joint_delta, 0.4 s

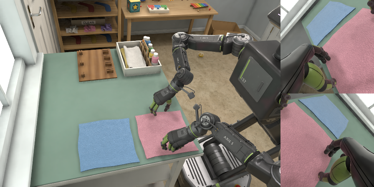R joints 74 38 -87 115 39 -75 72, 482 -81 843, 2 0 -100, 98 18 2, 49, tips 15 15 124, 24 79 125, 6 79 125, -10 40 66, -21 39 59. L joints 81 45 -95 117 42 -69 73, 485 128 843, 2 1 -100, -99 16 -2, 49, tips 15 -15 124, 24 -79 126, 7 -79 125, -10 -41 65, -22 -39 60. Torso joints 360. Base. Camera 805 594 1682, -21 -68 -70, -97 22 7

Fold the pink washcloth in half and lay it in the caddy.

R482497493485480516500501t500500500m500500500r500500500l500500500 L480496494486478514503501t500500500i500500500m500500500r500500500l500500499 B500500500
